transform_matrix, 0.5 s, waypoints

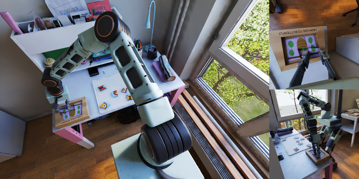R 454 397 65, 5 27 -96, -15 95 26, 36. Base. Head -22 55. Camera -13 108 728, 53 -21 -82, -37 -93 0
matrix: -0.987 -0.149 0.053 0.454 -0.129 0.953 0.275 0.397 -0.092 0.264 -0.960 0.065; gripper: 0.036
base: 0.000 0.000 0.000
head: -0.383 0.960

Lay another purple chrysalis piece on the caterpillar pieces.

matrix: -0.989 -0.144 0.018 0.453 -0.135 0.955 0.263 0.397 -0.055 0.258 -0.965 0.061; gripper: 0.033
